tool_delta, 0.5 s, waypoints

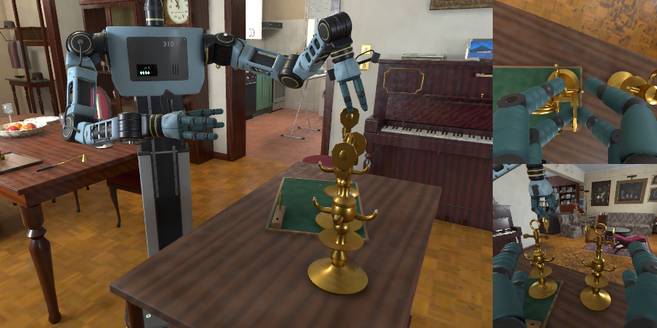R -78 191 885, 100 -6 -5, -5 0 -100, 112, tips 19 -66 131, 19 66 131, -19 66 131, -19 -66 131. L 308 166 985, 34 94 -8, -22 0 -98, 20, tips 19 18 131, 19 -18 131, -19 -7 129, -19 8 129. Base. Camera 570, 0 32 95, 100 0 0

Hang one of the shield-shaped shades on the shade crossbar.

R500500500t500500500i500500500m500500500r500500500 L496501512501500498499t500500500i500500500m500512494r500490495 B500500500
